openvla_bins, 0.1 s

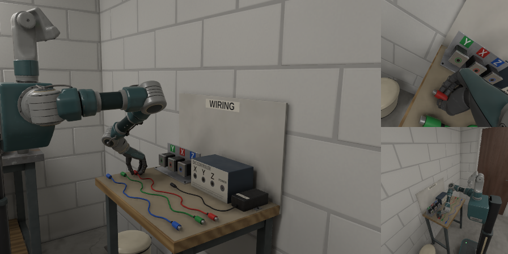R -254 206 1448, -1 95 31, 87 -15 47, 14, tips 15 30 125, 21 60 126, 4 59 126, -13 58 122, -27 59 110. Base. Camera 459, 1 -99 -16

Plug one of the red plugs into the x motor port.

128 126 128 128 128 128 0 129 135 125 128 125 127 128 126 127 128 128 128 128 128 128 128 128 128
